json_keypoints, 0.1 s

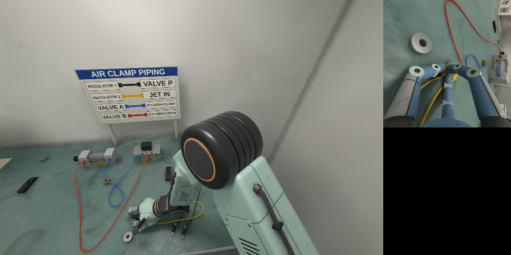R 336 405 867, 14 77 -62, 91 15 39, 6, tips 0 -13 146, 6 3 143, -10 9 145. Base. Head -7 38. Camera 59 199 1522, 79 -10 -61, -13 -99 0
{"arm": {"points": [318.6, 312.1, 941.8, 323.5, 402.8, 862.3, 347.5, 406.6, 872.5], "thumb": [0.0, -13.2, 145.7], "index": [5.6, 3.4, 143.1], "middle": [-10.1, 9.3, 145.3]}, "base": [0.0, 0.0, 0.000], "head": [-0.129, 0.655]}

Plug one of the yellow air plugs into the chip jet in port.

{"arm": {"points": [318.8, 313.1, 946.9, 326.5, 404.2, 868.5, 344.7, 407.1, 876.3], "thumb": [0.0, -8.1, 143.4], "index": [3.4, 2.2, 141.8], "middle": [-4.7, 2.9, 141.7]}, "base": [-0.2, -0.1, 0.000]}
